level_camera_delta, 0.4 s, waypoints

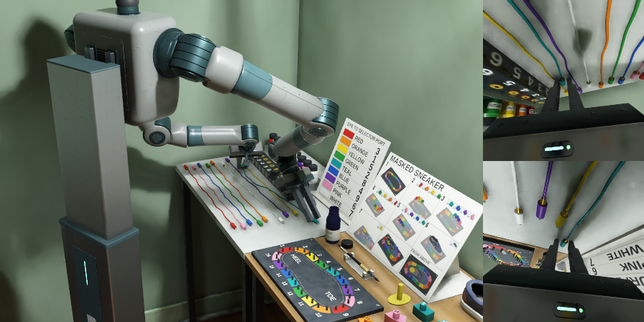R 239 973 1812, 42 74 -52, 78 0 63, 24. L -3 972 2260, -10 75 66, -99 0 -14, 18. Base. Camera 1813, 0 39 92, 100 1 0

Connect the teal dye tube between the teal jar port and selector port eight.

R501501500500500500500 L500502499500500500500 B500500500
